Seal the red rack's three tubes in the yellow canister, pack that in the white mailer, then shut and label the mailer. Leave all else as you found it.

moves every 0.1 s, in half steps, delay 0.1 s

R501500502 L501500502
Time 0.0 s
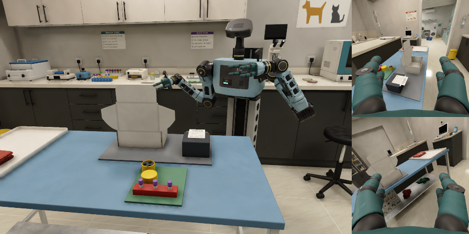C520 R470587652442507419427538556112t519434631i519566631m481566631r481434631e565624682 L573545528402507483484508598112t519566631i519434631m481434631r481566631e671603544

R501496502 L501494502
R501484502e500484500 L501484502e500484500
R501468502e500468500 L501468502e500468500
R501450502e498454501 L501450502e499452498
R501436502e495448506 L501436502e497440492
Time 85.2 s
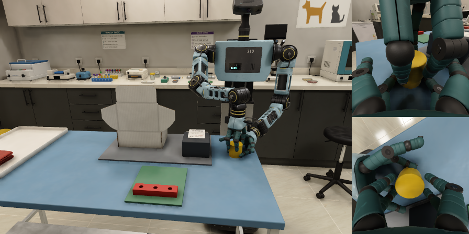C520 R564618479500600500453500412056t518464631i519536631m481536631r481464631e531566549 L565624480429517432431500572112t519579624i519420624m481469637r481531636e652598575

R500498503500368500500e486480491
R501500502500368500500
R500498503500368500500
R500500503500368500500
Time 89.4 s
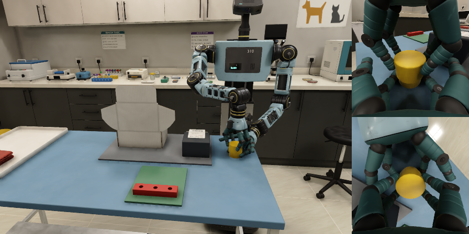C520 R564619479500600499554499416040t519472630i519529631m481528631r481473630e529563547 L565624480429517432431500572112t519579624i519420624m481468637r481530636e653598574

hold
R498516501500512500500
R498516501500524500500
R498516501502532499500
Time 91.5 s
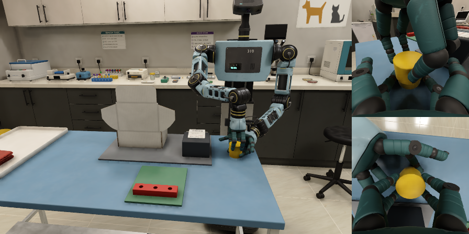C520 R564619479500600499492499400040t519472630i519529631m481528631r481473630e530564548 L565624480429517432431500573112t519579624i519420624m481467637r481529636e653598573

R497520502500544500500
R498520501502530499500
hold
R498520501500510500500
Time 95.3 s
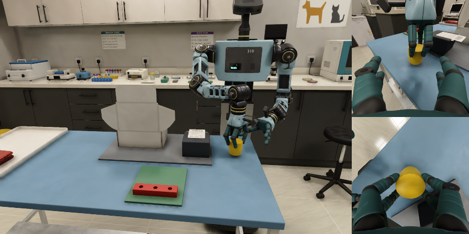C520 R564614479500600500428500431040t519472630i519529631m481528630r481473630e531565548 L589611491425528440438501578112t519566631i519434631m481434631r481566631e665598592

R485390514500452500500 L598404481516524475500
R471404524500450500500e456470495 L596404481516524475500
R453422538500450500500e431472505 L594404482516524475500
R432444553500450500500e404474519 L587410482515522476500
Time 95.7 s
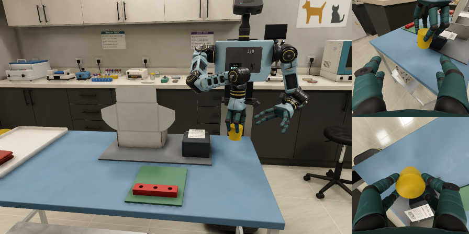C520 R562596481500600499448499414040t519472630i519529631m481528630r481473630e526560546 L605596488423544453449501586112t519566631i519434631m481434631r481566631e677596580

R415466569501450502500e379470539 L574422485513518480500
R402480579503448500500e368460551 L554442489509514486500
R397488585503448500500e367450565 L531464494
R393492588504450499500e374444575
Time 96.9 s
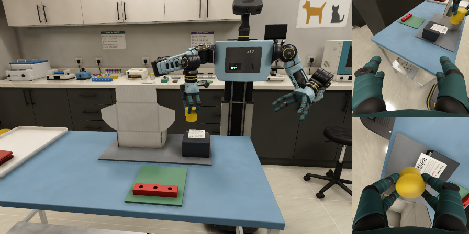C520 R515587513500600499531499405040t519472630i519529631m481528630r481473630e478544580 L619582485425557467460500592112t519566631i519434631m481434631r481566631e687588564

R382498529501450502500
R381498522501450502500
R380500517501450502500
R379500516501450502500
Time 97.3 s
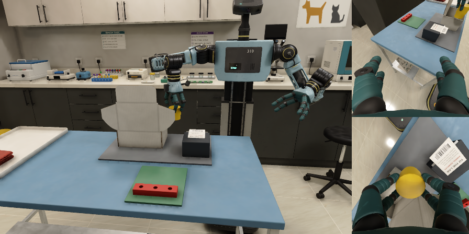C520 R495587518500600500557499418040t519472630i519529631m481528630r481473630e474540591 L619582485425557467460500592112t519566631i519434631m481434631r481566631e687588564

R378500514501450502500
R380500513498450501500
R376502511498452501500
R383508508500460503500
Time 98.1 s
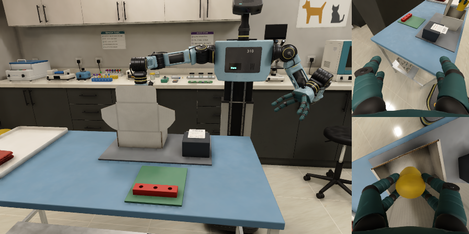C520 R457589521501600500588499452040t519472630i519529631m481528630r481473630e473539596 L619582485425557467460500592112t519566631i519434631m481434631r481566631e687588564

hold
R501498502
hold
hold
hold
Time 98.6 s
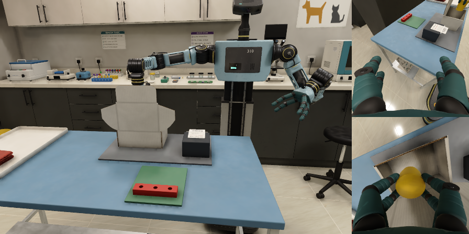C520 R455590521500600500588500453040t519472630i519529631m481528630r481473630e473539595 L619582485425557467460500592112t519566631i519434631m481434631r481566631e687588564

L504500502
R504496502
hold
hold
R503498500
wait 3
R500520500500498500500 Lt500490500i500511500m500510500r500490500
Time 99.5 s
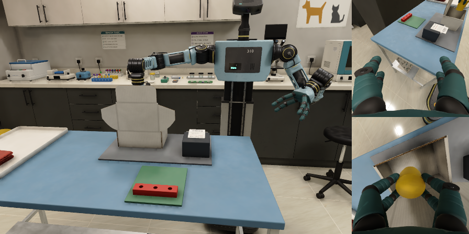C520 R455590520500600500588500453040t519472630i519529631m481528630r481473630e473539595 L619582485425557467460500592112t519566631i519434631m481434631r481566631e687588564

R499544498e502506493 Lt500488500i500513500m500513500r500488500
R497572500500498500500e503512490 Lt500488500i500512500m500512500r500488500
R500586500 Lt500489500i500512500m500511500r500489500
R501592502 Lt500488500i500512500m500512500r500489500
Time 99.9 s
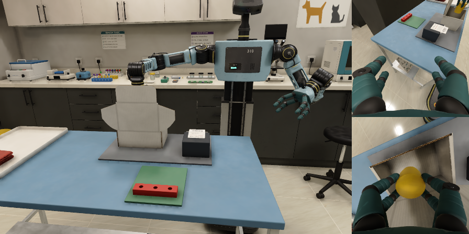C520 R454596520500600500588500453040t519472630i519529631m481528630r481473630e473540594 L619582485425557467460500592093t519555631i519445631m481445631r481555631e687588564

R501588502 Lt500489500i500512500m500512500r500489500
R502570503 Lt500489500i500512500m500511500r500489500
R502550503 Lt500496500i500505500m500504500r500490500
R504534502 Lt500495500i500505500m500505500r500496500
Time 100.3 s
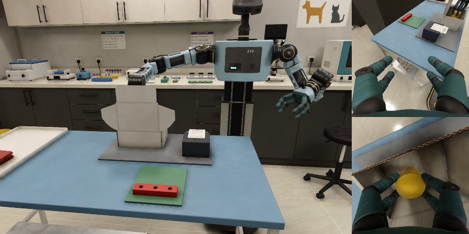C520 R454611520500600500589500454040t519472630i519529631m481528630r481473630e474544593 L619582485425557467460500592066t519541631i519458631m481458631r481543631e687588564

R501526502 Li500503500m500504500r500496500
R501516502 Lt500493499i500511499m500511499r500491499
Lt500499500i500502500m500502500r500498500
hold
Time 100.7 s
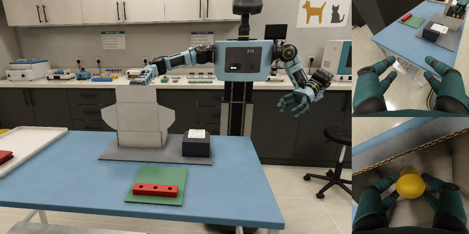C520 R454616520500600500589500454040t519472630i519529631m481528630r481473630e475545592 L619582485425557467460500592055t519536631i519464631m481464631r481536631e687588564

Lr500502500
hold
hold
Rt500514496i500477493m500478493r500522493
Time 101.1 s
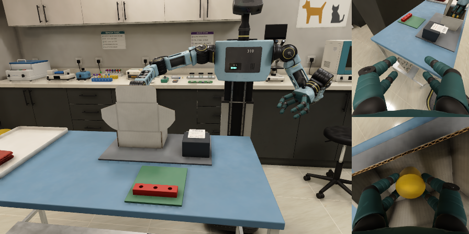C520 R454616520500600500589500454040t519472630i519529631m481528630r481473630e475545592 L619582485425557467460500592055t519536631i519465631m481464631r481536631e687588564

Rt500501500i500500499m500501500r500501500
Rt500498500i500502500m500502500r500498500
Rt500496500i500504500m500504500r500496500
Rt500494500i500505500m500506500r500494500
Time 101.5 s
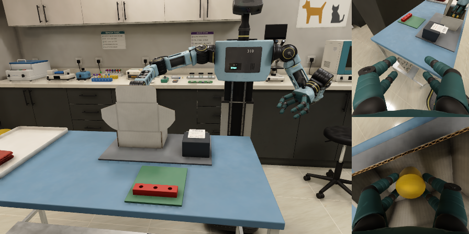C520 R454616520500600500589500454045t520470630i519532631m481530630r481470630e475545592 L619582485425557467460500592055t519536631i519465631m481464631r481536631e687588564

Rt499493500i500505500m500506500r500493500
Rt499496501
Ri500501501m500502501r500498501
hold
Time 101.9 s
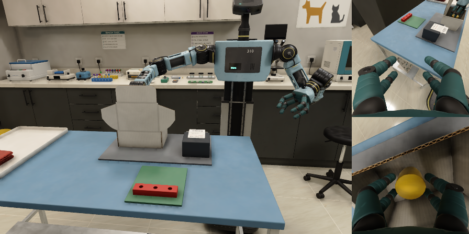C520 R454617520500600500589500454057t519463631i519536631m481536631r481464631e475546592 L619582485425557467460500592055t519536631i519465631m481464631r481536631e687588564

hold
R501474502500504497500
R502448503504512495500
R501416504506520491500
R502394509506524488500
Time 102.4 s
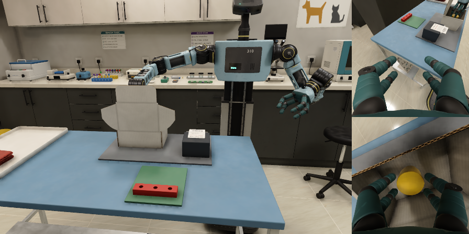C520 R454612520502600501587499450056t519464631i519536631m481536631r481464631e474545593 L619582485425557467460500592055t519536631i519465631m481464631r481536631e687588564

R501386514508530484500
R504386522510534483500
R504396532511536482500
R506406538510536483500
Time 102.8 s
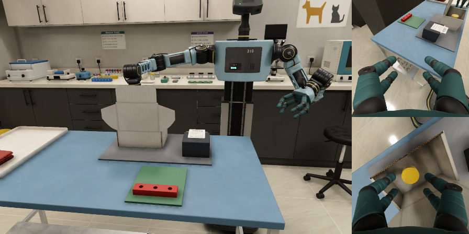C520 R454596522509600503578495438056t519464631i519536631m481536631r481464631e474540593 L619582485425557467460500592055t519536631i519465631m481464631r481536631e687588564

R504422539508532484500
R505438534508526487500
R504460522506516491500
hold
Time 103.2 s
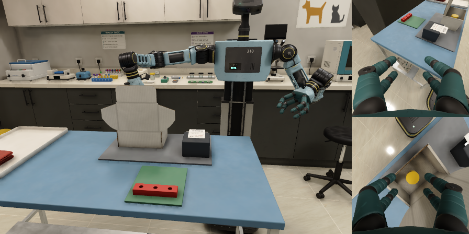C520 R455582528520598505564491424056t519464631i519536631m481536631r481464631e473537596 L619582485425557467460500592055t519536631i519465631m481464631r481536631e687588564

hold
hold
hold
hold
B499497500
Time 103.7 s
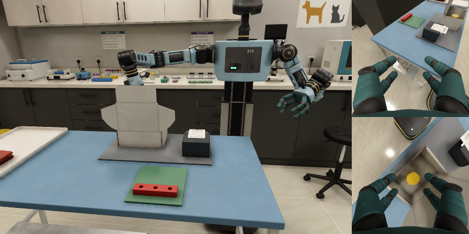C520 R455580529521597506562491422056t519464631i519536631m481536631r481464631e473536596 L619582485425557467460500592055t519536631i519465631m481464631r481536631e687588564

B499491501
B498484502
B497477502
B496471502
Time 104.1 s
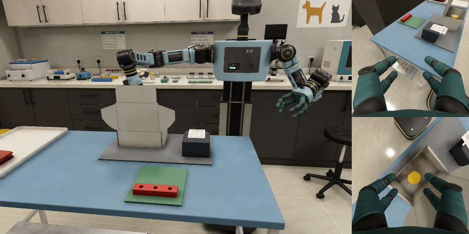C520 R453580529521598506562491422056t519464631i519536631m481536631r481464631e469536597 L617582486425557467460500592055t519536631i519465631m481464631r481536631e684588565

B495465503
R498500504 B495460503
B494456504
B493451504
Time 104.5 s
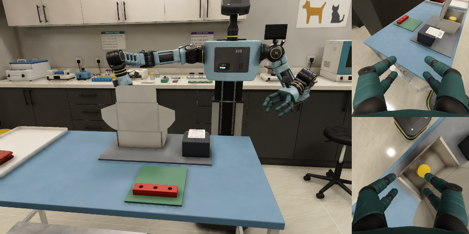C520 R439580533521598506563491423056t519464631i519536631m481536631r481464631e455536600 L603582491425557467459500591055t519536631i519465631m481464631r481536631e670588571

B493447504
B493443505
B492440505
B492438505
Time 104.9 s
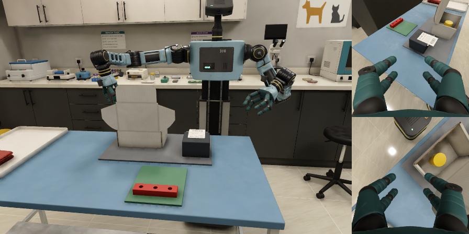C520 R418580539521598507564491424056t519464631i519536631m481536631r481464631e433536606 L583582498425557465458500591055t519536631i519465631m481464631r481536631e648588579

B492436505
B491435506
B491435506
B491435505
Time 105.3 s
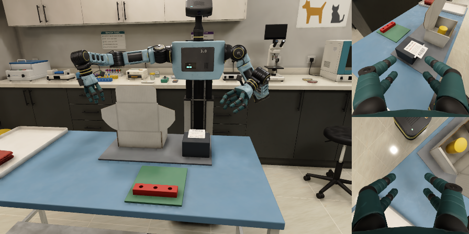C520 R392580545521597507565491425056t519464631i519536631m481536631r481464631e406536612 L558582507426557464456500590055t519536631i519465631m481464631r481536631e622588589

B492436505
B492438505
B492441505
R506498501500502500500 B492443505
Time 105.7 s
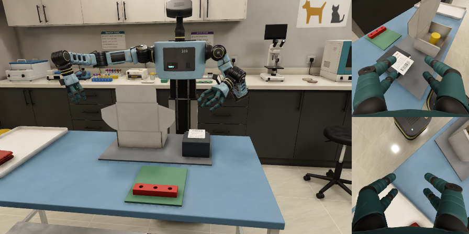C520 R366580550521597507566491426056t519464631i519536631m481536631r481464631e379537618 L532582516427557463455500589055t519536631i519465631m481464631r481536631e595588599

B493447505
B494451504
R503498500500500500500 B494456503
B495460503
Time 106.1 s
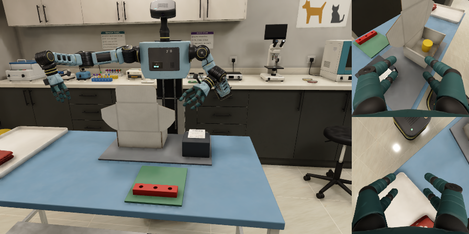C520 R347580554521597507567491426056t519464631i519536631m481536631r481464631e357537623 L513582522427557462454500589055t519536631i519465631m481464631r481536631e573588607

R504496502 B495466503
B496472503
B497478502
B498484501
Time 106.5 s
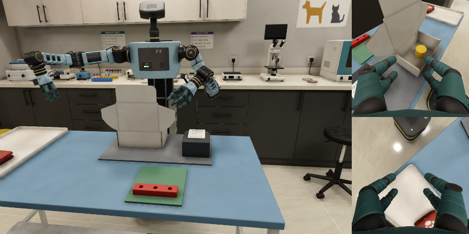C520 R330580558521597508568491427056t519464631i519536631m481536631r481464631e342537626 L497582527428557461453500588055t519536631i519465631m481464631r481536631e558588612

B499491501
hold
hold
hold
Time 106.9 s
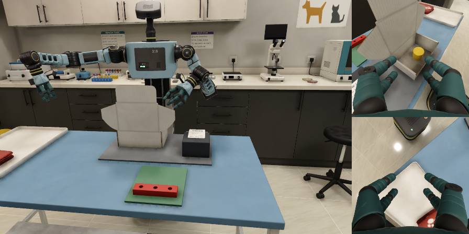C520 R326580558521597508568491427056t519464631i519536631m481536631r481464631e337537626 L492582528428557461453500588055t519536631i519465631m481464631r481536631e554588613

hold
hold
hold
hold
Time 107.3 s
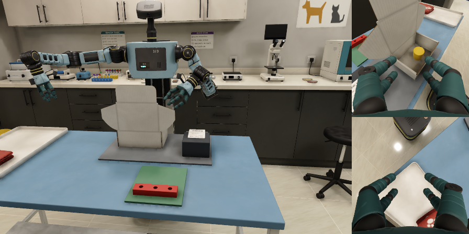C520 R326580558521597508568491427056t519464631i519536631m481536631r481464631e338537626 L493582528428557461453500588055t519536631i519465631m481464631r481536631e554588613

hold
R528494491500506497500 L510478483502508499500
R556492478504512495500 L516458461502516496500
R588488464506520491500 L522438433503526490500
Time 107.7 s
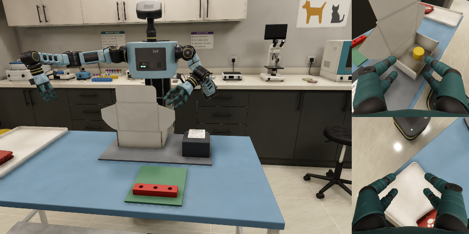C520 R327580558522597508567491427056t519464631i519536631m481536631r481464631e338537626 L493582528427557462453500588055t519536631i519465631m481464631r481536631e554588612

R610486453507524490500 L525434416503534488500
R623482447506528488500 L521444412502538483500
R628482447506530488500 L517460417502540479500
R629480448506530485500 L511478424502540476500
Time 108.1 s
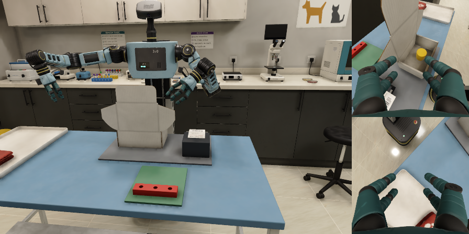C520 R343578551527596508557491419056t519464631i519536631m481536631r481464631e339539621 L496573515426563476470500595055t519536631i519465631m481464631r481536631e554578592

R627482449506530485500 L506494428502540473500
R629482448506530485500e528510444 L501504432501540472500
R629482448506530485500 L501510434501538472500
R630482447506530485500 L501510442501536474500
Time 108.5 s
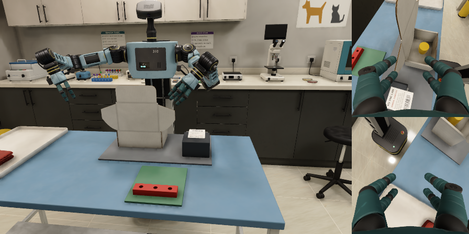C520 R361576543534594507544490411056t519464631i519536631m481536631r481464631e343541613 L497571504431572493490501600055t519536631i519465631m481464631r481536631e547563575

R629482448506530485500 L501508452500530477500
R628482447506530485500 L501504472498520484500
R626482445506530485500 L500502487
R623484437506532485500
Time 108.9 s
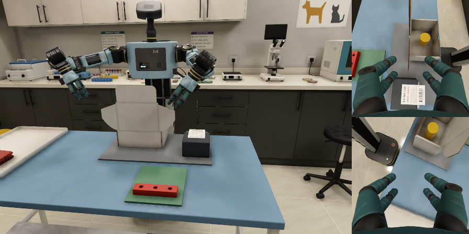C520 R384573532543590504525492404056t519464631i519536631m481536631r481464631e349543604 L497572494441581507512499599055t519536631i519465631m481464631r481536631e537547565

R617490427506534485500 L501502502499500498500
R601498411508536484500
R583504400507538482500
R562508403508536484500
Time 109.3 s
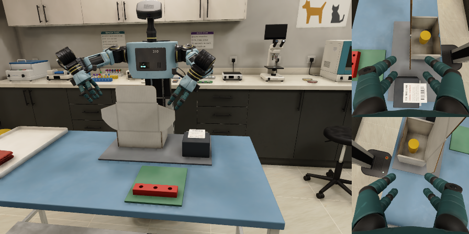C520 R402571522549587500509495401056t519464631i519536631m481536631r481464631e359544593 L498573493443582507513500599055t519536631i519465631m481464631r481536631e536546564

R543510418506530488500
R525508446502520493500 L499498506
R511504474
hold
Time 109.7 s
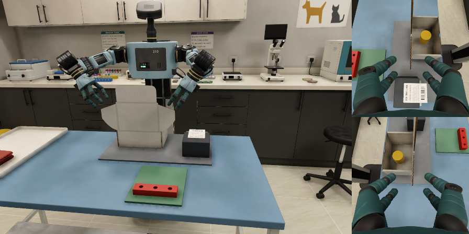C520 R412573506556582495490501401056t519464631i519536631m481536631r481464631e371542584 L498573493443582507513500599055t519536631i519465631m481464631r481536631e536546564

hold
hold
hold
hold
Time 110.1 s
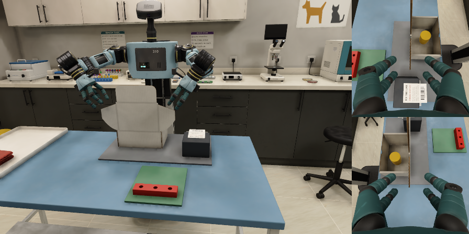C520 R413573504556582493488500401056t519464631i519536631m481536631r481464631e372542583 L498573493443582507513500599055t519536631i519465631m481464631r481536631e536546564

hold
R498500504 L499498506
hold
L499498506
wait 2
R509510508499502498500t500505500i500495500m500495500r500505500e496502501 L489510506t500495500i500505500m500505500r500495500
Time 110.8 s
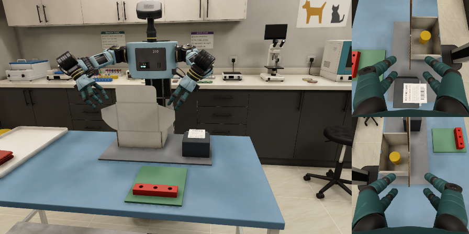C520 R412573504556582493488500401056t519464631i519536631m481536631r481464631e372542584 L497573494443582507513500599055t519536631i519465631m481464631r481536631e536546564

R517524510 L479524508500502500500
R524534509t500505500i500495500m500495500r500505500 L472534509t500495500i500505500m500505500r500495500
R526536505500502500500t500505500i500495500m500495500r500505500 L472536509t500495500i500505500m500505500r500495500
R524534502t500505500i500494500m500494500r500506500 L474534509t500495500i500505500m500505500r500495500
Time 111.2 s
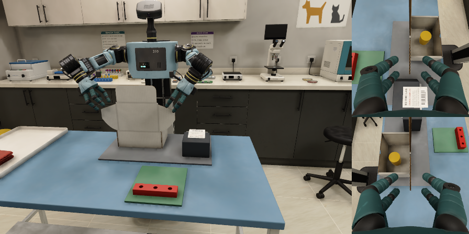C520 R415577505557582492487500401046t519469631i519531632m481532631r481469631e371544584 L494577494443582508514500599046t519531631i519469631m481468631r481531631e535548564

R523530500t500505500i500494500m500494500r500506500 L479530508t500494500i500505500m500505500r500495500
R518524501t500505500i500494500m500494500r500506500 L483524508t500494500i500505500m500506500r500495500
R514518502t500505500i500494500m500494500r500506500 L486518505t500494500i500505500m500506500r500495500
R508512501t500505500i500494500m500494500r500506500 L491512504t500494500i500505500m500506500r500495500
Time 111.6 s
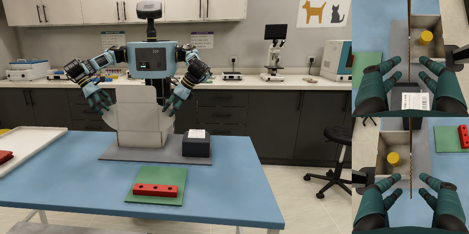C520 R419582505557582492486500401034t519475631i519525632m481525632r481475632e372546584 L491582495443582508514500599033t519524631i519475631m481474631r481526631e534551565

Rt500505500i500494500m500494500r500506500 Lt500494500i500505500m500506500r500495500
Rt500505500i500494500m500494500r500506500 Lt500494500i500505500m500506500r500495500
R501498504t500505500i500494500m500494500r500506500 Lt500494500i500505500m500506500r500495500
Rt500505500i500494500m500494500r500506500 Lt500494500i500505500m500506500r500495500
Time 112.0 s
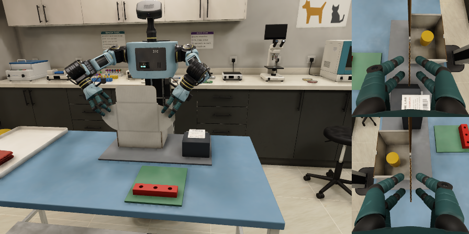C520 R419583505557582492486500401021t519481631i519518632m481518632r481482632e373547584 L490583495443582508514500599020t519517631i519480631m481481631r481520631e534552565

Rt500505500i500494500m500494500r500506500 Lt500494500i500505500m500506500r500495500
Rt500505500i500494500m500494500r500506500 Lt500494500i500505500m500506500r500495500
Rt500505500i500494500m500494500r500506500 Lt500494500i500505500m500506500r500495500
Rt500505500i500494500m500494500r500506500 Lt500494500i500505500m500506500r500495500
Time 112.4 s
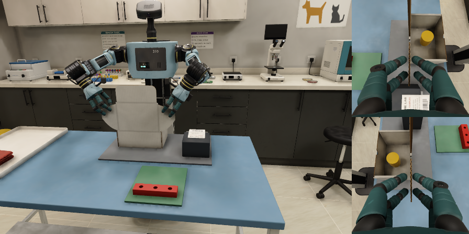C520 R419583505557582492486500401008t519487631i519511632m481512632r481489632e373547584 L490583495443582508514500599007t519509631i519486631m481488631r481514631e534552565

Rt500505500i500494500m500494500r500506500 Li500505500m500506500r500495500
Rt500505500i500498499m500495499 Lt500499499i500505500m500501499r500495500
Rt500502500i500496499m500497499r500503499 Li500505500r500495500
Rt500504498i500490496m500491496r500509496 Li500501500m500500499r500495500
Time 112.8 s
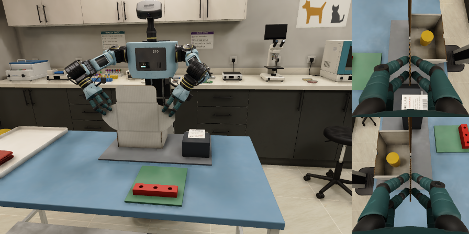C520 R419583505557582492486500401000t519492632i519509632m481508632r481492633e373547584 L490583495443582508514500599000t519507632i519491632m481491632r481509631e534552565

Rt500507495i500484492m500485492r500515492 Lt500494498i500506497m500508497r500495498
Rt500510494i500481490m500482490r500518490 Lt500490496i500512494m500515494r500491495
Lt500487494i500517491m500519491r500486492
R501498504500504500500t500509496 L499498506500496500500m500517492
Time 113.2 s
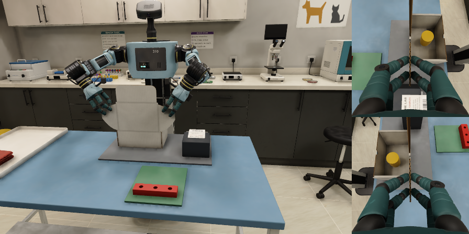C520 R419583505557582492486500401000t519493630i519507631m481507631r481493632e373547584 L490583495443582508514500599000t519506631i519492631m481492631r481507631e534552565

R502498509500514500500i500483491 L500498510500486500500
R504498515500526500500m500484492 L499498516500474500500
R506498521500538500500 L500498520500462500500
R507498522499544498500 L501498524500456500500
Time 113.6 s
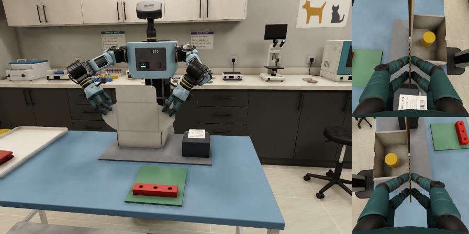C520 R420583505556582488480500402000t519493630i519506631m481507631r481493631e370548586 L490583495443582504508500600000t519506631i519492631m481493631r481507631e536555567

R508498524499546498500 L499498526500454500500
R510498523499546498500 L496498525500452500500
R511498522499548498500 L495498524501452502500
R513498520499548498500 L492498523500452503500
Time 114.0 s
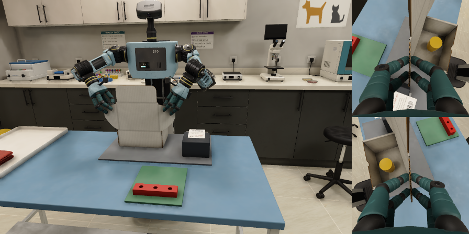C520 R421583508551582474456499410000t519493630i519506631m481508631r481494631e363551592 L490583499444582489482500598000t519506631i519492631m481492631r481506630e542564573

R514500522499548498500e477500520 L492500523498452501500
R516500521499548498500 L491500524498452501500
R516500521499548498500 L488500524498452501500
R517500520496548498500 L487500522497452502500
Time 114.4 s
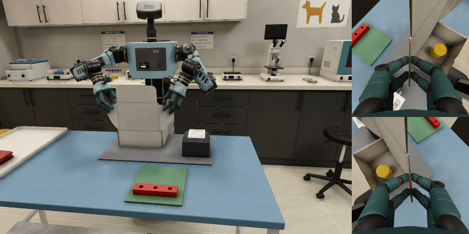C520 R422583511540582460430499428000t518492630i519506631m481508632r481494631e359552596 L489583502450582472453501588000t519506631i519492631m481492631r481506630e546571579

R519500518496548498500 L487500522497454502500
R520502517496548498500i500484492m500482491r500515492 L486500521497454502500
R521502514496548498500 L483502520497452502500
R521502514493548498500 L483502520495452504500
